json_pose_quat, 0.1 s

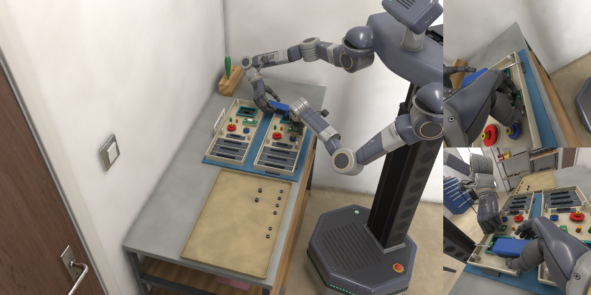R 310 -439 76, -60 51 -62, 65 76 0, 58, tips 15 10 124, 21 83 126, 4 83 125, -12 83 121, -28 86 110. L 257 -279 21, 0 0 -100, 45 89 0, 6, tips 18 -32 106, 18 -62 108, 6 -43 74, -10 -40 66, -21 -39 60. Base. Camera 980 1013 1228, -20 -72 -66, -95 31 -5
{"right": {"position": [0.310, -0.439, 0.076], "rotation": [0.409, -0.309, -0.845, -0.151], "gripper": 0.058, "thumb": [0.015, 0.010, 0.124], "index": [0.021, 0.083, 0.126], "middle": [0.004, 0.083, 0.125], "ring": [-0.012, 0.083, 0.121], "little": [-0.028, 0.086, 0.110]}, "left": {"position": [0.257, -0.279, 0.021], "rotation": [0.001, -0.231, -0.973, -0.001], "gripper": 0.006, "thumb": [0.018, -0.032, 0.106], "index": [0.018, -0.062, 0.108], "middle": [0.006, -0.043, 0.074], "ring": [-0.010, -0.040, 0.066], "little": [-0.021, -0.039, 0.060]}, "base": [0.000, 0.000, 0.000]}

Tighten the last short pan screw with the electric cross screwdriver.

{"right": {"position": [0.307, -0.435, 0.067], "index": [0.021, 0.084, 0.126], "ring": [-0.012, 0.084, 0.121]}, "left": {"position": [0.256, -0.280, 0.021], "thumb": [0.017, -0.032, 0.106], "middle": [0.006, -0.044, 0.074]}}
